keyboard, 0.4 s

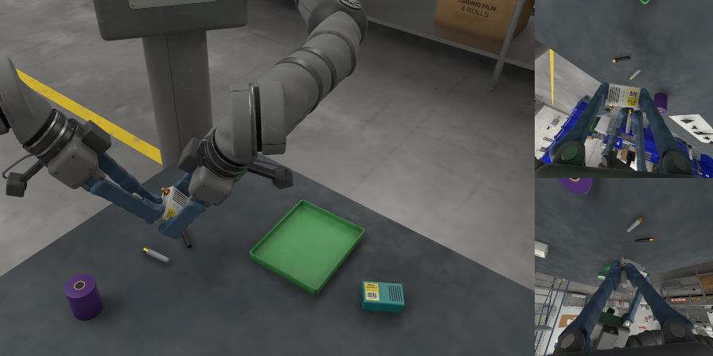R -167 522 545, 60 80 9, -32 14 94, 8. L -132 542 565, -50 83 26, -15 22 -96, 59. Camera 653, 0 65 76, 100 -1 0

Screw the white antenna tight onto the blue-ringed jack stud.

R> f1 i20 e26 j3 z15 L> x14
